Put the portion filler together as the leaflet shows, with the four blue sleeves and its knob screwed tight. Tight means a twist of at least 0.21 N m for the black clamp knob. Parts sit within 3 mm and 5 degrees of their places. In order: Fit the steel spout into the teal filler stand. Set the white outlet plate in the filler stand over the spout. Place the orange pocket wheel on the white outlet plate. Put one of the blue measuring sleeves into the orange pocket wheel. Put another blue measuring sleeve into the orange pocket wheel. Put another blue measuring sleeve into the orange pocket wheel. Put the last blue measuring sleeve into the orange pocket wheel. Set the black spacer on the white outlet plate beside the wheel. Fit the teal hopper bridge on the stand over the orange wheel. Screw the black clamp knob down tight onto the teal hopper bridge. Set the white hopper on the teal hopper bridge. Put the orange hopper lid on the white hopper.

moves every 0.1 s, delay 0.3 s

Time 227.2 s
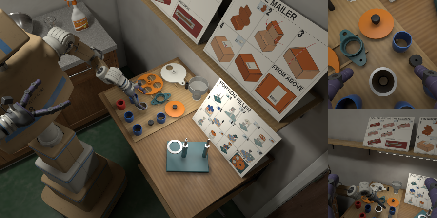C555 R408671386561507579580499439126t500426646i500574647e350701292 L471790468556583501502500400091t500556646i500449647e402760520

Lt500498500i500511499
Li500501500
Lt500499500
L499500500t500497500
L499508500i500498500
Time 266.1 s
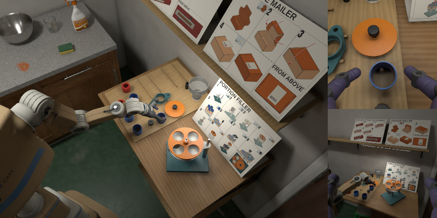C555 R405671296561507579579499439126t500426646i500574647e346701203 L495803454554577534553500416065t500541646i500459647e397766418

L498504499
L498501499
hold
hold
Lt500495500i500505500
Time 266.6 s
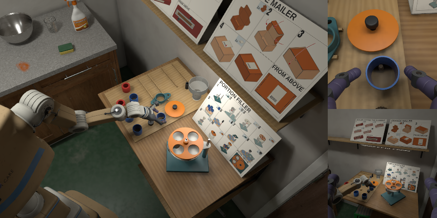C555 R405671296561507579579499439126t500426646i500574647e346701203 L495809454554577534553500415065t500541646i500459647e397766418

hold
L499499500t500495500
Lt500495500i500505500
Lt500495500i500505500
Lt500495500i500505500
Lt500495500i500505500
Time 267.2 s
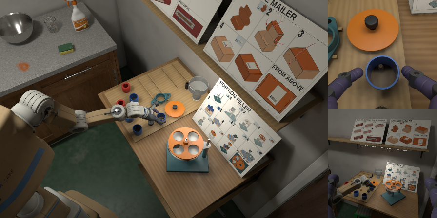C555 R405671296561507579579499439126t500426646i500574647e346701203 L495810454554577534553500415057t500537646i500463647e397766418

Lt500498500i500501500
Lt500490497i500515496
L499497500t500480494i500530490
L499491500t500472490i500541483e500498504
L499482499t500474490
L501471496t500472490i500540483
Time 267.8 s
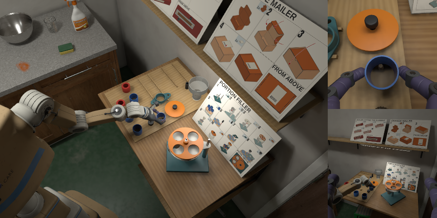C555 R405671296561507579579499439126t500426646i500574647e346701203 L495810454554577534553500415047t500531646i500468647e397766418

L506462491500502499500
L514458483501505499500
L522458475501508499500
L526460471501510498500
L528461470501510497500
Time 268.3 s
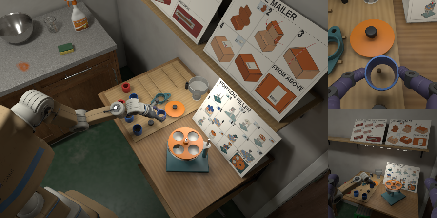C555 R405671296561507579579499439126t500426646i500574647e346701203 L496799452555576534553500415043t500530645i500470646e398766418

L528461471501511497500
L528460472501511497500
L528461471501513497500
L529465470501514497500
L529475464500514497500
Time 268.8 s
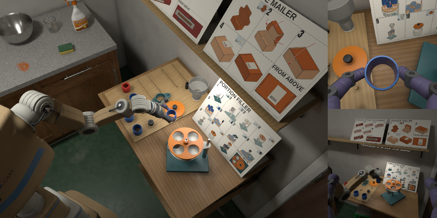C555 R405671296561507579579499439126t500426646i500574647e346701203 L510779438563574526538500407043t500530645i500470646e411763413

L528485459500513497500e520488489
L524494457500512497500e514491493
L519501461500510497500
L512507471499507498500
L506508483499504499500
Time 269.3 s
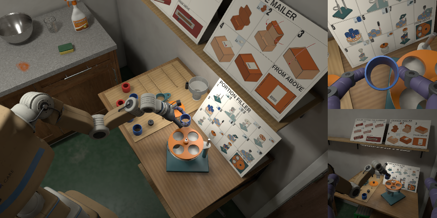C555 R405671296561507579579499439126t500426646i500574647e346701203 L526765420570570511515500401043t500530645i500470646e426756405

L502505492
hold
hold
hold
L499501500
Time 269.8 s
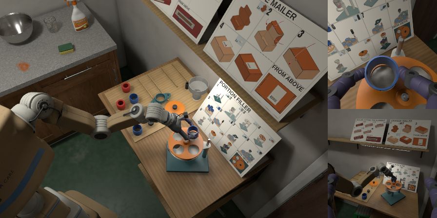C555 R405671296561507579579499439126t500426646i500574647e346701203 L533768406573569503505500400043t500530645i500470646e428754403

L499503499
L499503500
L499503500
L497502500
L495501500
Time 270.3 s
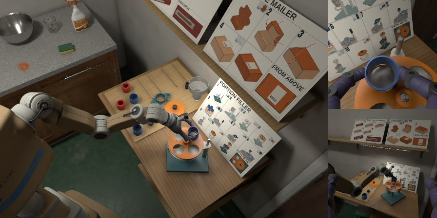C555 R405671296561507579579499439126t500426646i500574647e346701203 L533769406573569503504500400043t500530645i500470646e428755403

L495501500
L497503500
L501505500500500504500
L503506500500500508500
L503505500500500508500
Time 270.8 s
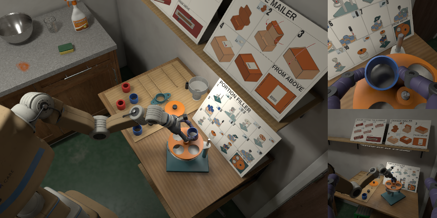C555 R405671296561507579579499439126t500426646i500574647e346701203 L532771406573568503504500400043t500530645i500470646e427756403

L502505500500500506500
L500503500
L498501500500500501500
L498500500
hold
